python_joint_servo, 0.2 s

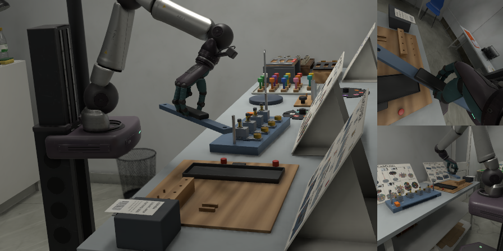R joints -19 21 -37 96 -20 89 125, 398 -171 183, -3 -2 -100, -77 -64 4, 29, tips 15 25 124, 24 69 125, 7 69 125, -10 42 56, -22 41 51. Torso joints 578. Base. Camera 717 -1793 568, -19 95 -25, 98 18 -6
arm.servo_j([-0.324, 0.371, -0.654, 1.671, -0.350, 1.547, 2.181])
arm.gripper.move(0.029)
arm.move_thumb(0.015, 0.025, 0.124)
arm.move_index(0.024, 0.069, 0.125)
arm.move_middle(0.007, 0.069, 0.125)
arm.move_ring(-0.010, 0.042, 0.056)
arm.move_little(-0.022, 0.041, 0.051)
torso.move(0.578)
base.move(0.000, 0.000, 0.000)

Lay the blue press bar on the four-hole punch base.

arm.servo_j([-0.418, 0.318, -0.598, 1.720, -0.427, 1.491, 2.131])
arm.gripper.move(0.014)
arm.move_thumb(0.017, 0.043, 0.119)
arm.move_index(0.023, 0.060, 0.123)
arm.move_middle(0.006, 0.060, 0.122)
arm.move_ring(-0.010, 0.042, 0.057)
arm.move_little(-0.021, 0.041, 0.051)
